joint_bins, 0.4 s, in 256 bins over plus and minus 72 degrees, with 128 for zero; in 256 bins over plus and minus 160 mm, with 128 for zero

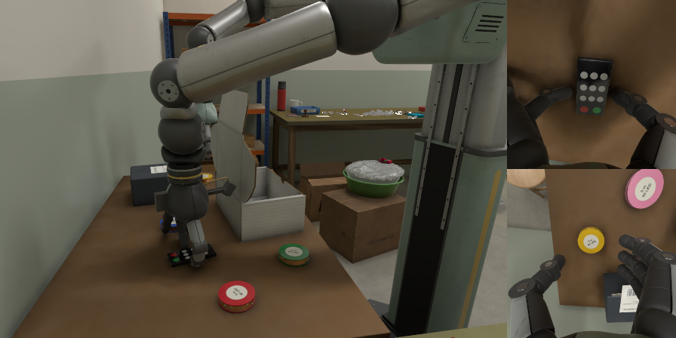R joints 92 49 -117 94 -65 -1 44, 522 -326 97, 0 0 -100, -1 100 0, 72, tips 0 -46 145, 23 44 146, 0 44 146, -23 44 146. L joints 68 1 -85 28 -72 -14 32, 633 89 6, 0 0 -100, -14 99 0, 51, tips 0 36 133, 23 -101 131, 0 -33 135, -23 -101 131. Torso joints 802. Base. Camera 693 623 340, -31 -90 -30, -95 33 1

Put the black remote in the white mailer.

128 128 128 128 128 128 128 147 128 128 128 128 128 128 128 128 128 128 128 128 128 128 128 128 129 128 128 40 128 121 123 128 134 132 128 135 121 128 134 132 128 128 128 128
